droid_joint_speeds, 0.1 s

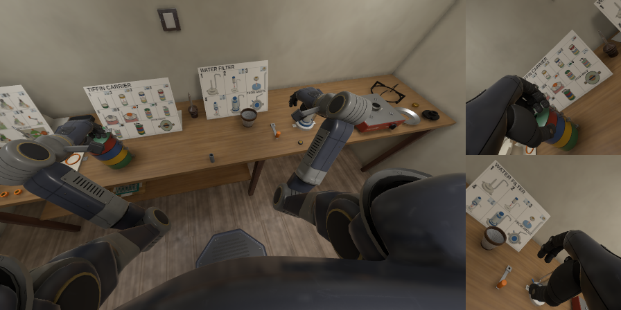R joints 10 28 21 117 14 -91 -29, 505 -347 333, 33 -11 -94, 95 3 32, 44, tips 15 17 124, 24 76 126, 7 77 126, -10 40 66, -21 39 60. L joints 4 29 29 117 13 -92 -33, 502 352 331, 33 10 -94, -94 1 -33, 27, tips 15 -25 124, 21 -68 125, 4 -68 126, -12 -68 122, -27 -71 109. Torso joints 677. Base. Camera 102 -14 745, 52 -11 -84, -21 -98 0

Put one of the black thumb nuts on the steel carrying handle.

[-0.01, 0.00, -0.01, -0.02, -0.01, 0.01, 0.00, 0.54, 0.000, 0.000, 0.000, 0.000, 0.000, 0.000, 0.000, 0.000, 0.000, 0.000, 0.000, 0.000, 0.000, 0.000, 0.000, 0.00, 0.01, 0.00, -0.02, -0.01, 0.01, 0.00, 0.72, 0.000, 0.000, 0.000, 0.000, 0.000, 0.000, 0.000, 0.000, 0.000, 0.000, 0.000, 0.000, 0.000, 0.000, 0.000, 0.000, 0.003, -0.316, 0.01]
